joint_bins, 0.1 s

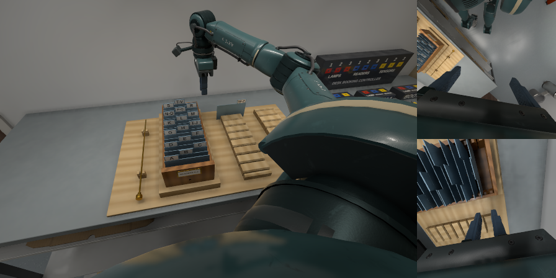R joints 78 60 -63 67 -102 102 -50, 516 -483 166, 1 0 -100, 81 -58 0, 22. L joints 164 32 -117 88 -31 110 -128, 311 167 513, 0 0 -100, 0 100 0, 110. Torso joints 425. Base. Head -46 44. Camera 86 -59 497, 49 -52 -70, -72 -69 0

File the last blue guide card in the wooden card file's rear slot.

123 138 129 129 130 123 120 52 128 128 128 128 128 128 128 255 128 128 128 128 128 128
